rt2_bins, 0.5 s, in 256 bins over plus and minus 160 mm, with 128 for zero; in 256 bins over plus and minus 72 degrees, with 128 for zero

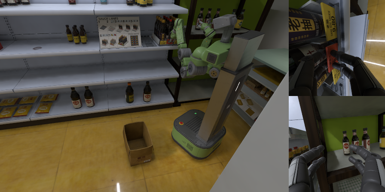R 449 -328 1155, 77 -61 17, -60 -79 -11, 64, tips 18 -40 146, 18 40 147, -18 41 146, -18 -40 147. L 638 -88 956, 50 -20 -84, -71 47 -53, 0, tips 18 -9 139, 18 -24 148, -18 -21 147, -18 -4 139. Base. Camera -497 1189 1489, 61 -51 -60, -62 -78 3

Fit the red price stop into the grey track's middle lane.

0 128 128 128 128 128 128 125 128 128 128 128 128 128 128 128 128 128 128 128 128 128 126 128 128 128 255 128 128 128 128 128 128 128 128 128 128 128 128 128 128 128
